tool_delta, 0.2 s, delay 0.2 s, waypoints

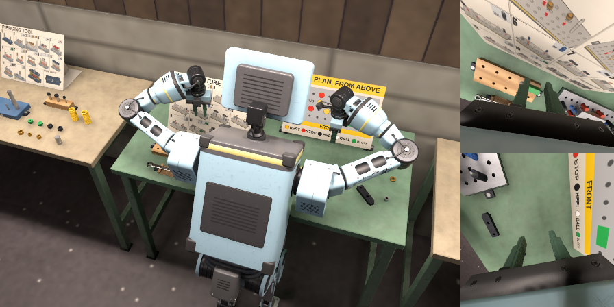R 395 1293 1298, 0 100 0, 33 0 94, 46. L -181 1299 1471, 0 100 0, 99 0 -11, 30. Base. Camera 1468, -3 73 68, 100 4 0

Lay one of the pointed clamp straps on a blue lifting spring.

R489507508499499501500 L500500500500500499500 B500500500
